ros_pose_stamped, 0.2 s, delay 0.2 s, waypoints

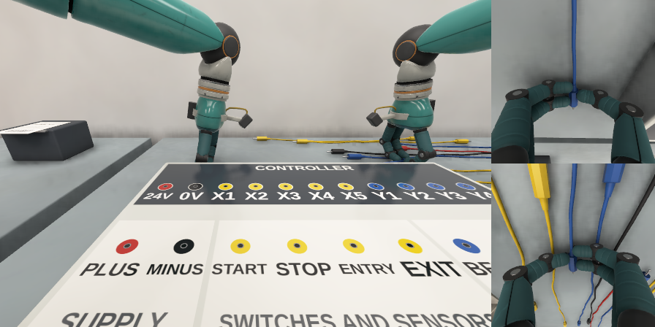R 630 -359 803, 2 -20 -98, 100 7 1, 5, tips 0 -13 129, 12 7 130, -12 11 130. L 597 92 803, -5 20 -98, -100 -7 4, 6, tips 0 13 129, 12 -9 130, -12 -11 131. Base. Head 0 23. Camera 193 0 986, 92 0 -39, 0 -100 0
right_pose: {position: {x: 0.6295, y: -0.3587, z: 0.8030}, orientation: {x: 0.679, y: 0.727, z: -0.068, w: 0.076}}
right_gripper: {position: 0.0055}
right_thumb: {thumb_x: 0.0000, thumb_y: -0.0132, thumb_z: 0.1295}
right_index: {index_x: 0.0115, index_y: 0.0074, index_z: 0.1296}
right_middle: {middle_x: -0.0115, middle_y: 0.0113, middle_z: 0.1304}
left_pose: {position: {x: 0.5971, y: 0.0921, z: 0.8031}, orientation: {x: -0.726, y: 0.680, z: 0.088, w: 0.055}}
left_gripper: {position: 0.0062}
left_thumb: {thumb_x: 0.0000, thumb_y: 0.0135, thumb_z: 0.1293}
left_index: {index_x: 0.0115, index_y: -0.0086, index_z: 0.1301}
left_middle: {middle_x: -0.0115, middle_y: -0.0111, middle_z: 0.1306}
base: {forward: 0.0000, left: 0.0000, turn_left: 0.000}
head: {pan: 0.001, tilt: 0.401}

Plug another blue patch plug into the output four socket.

right_pose: {position: {x: 0.6295, y: -0.3520, z: 0.8247}, orientation: {x: 0.676, y: 0.731, z: -0.066, w: 0.073}}
right_gripper: {position: 0.0000}
right_thumb: {thumb_x: 0.0000, thumb_y: 0.0046, thumb_z: 0.1165}
right_index: {index_x: 0.0115, index_y: -0.0062, index_z: 0.1208}
right_middle: {middle_x: -0.0115, middle_y: -0.0066, middle_z: 0.1206}
left_pose: {position: {x: 0.5980, y: 0.0870, z: 0.8217}, orientation: {x: -0.729, y: 0.677, z: 0.085, w: 0.057}}
left_gripper: {position: 0.0000}
left_thumb: {thumb_x: 0.0000, thumb_y: -0.0004, thumb_z: 0.1202}
left_index: {index_x: 0.0115, index_y: 0.0009, index_z: 0.1239}
left_middle: {middle_x: -0.0115, middle_y: 0.0016, middle_z: 0.1235}
base: {forward: 0.0002, left: -0.0001, turn_left: 0.000}
